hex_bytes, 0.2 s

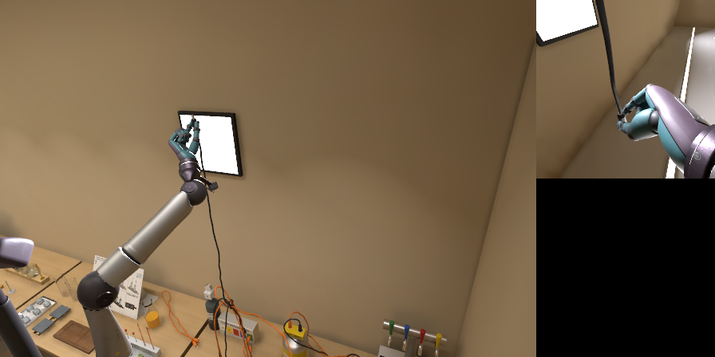R -263 296 1036, 36 -77 52, -81 2 59, 2, tips 15 36 124, 17 59 126, 7 45 63, -10 44 55, -22 42 50. Base. Camera 2353, -3 44 90, 100 8 0

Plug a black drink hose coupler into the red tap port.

6E77FB951800800800FFF800800800800800800800800800800800800800800800800800800
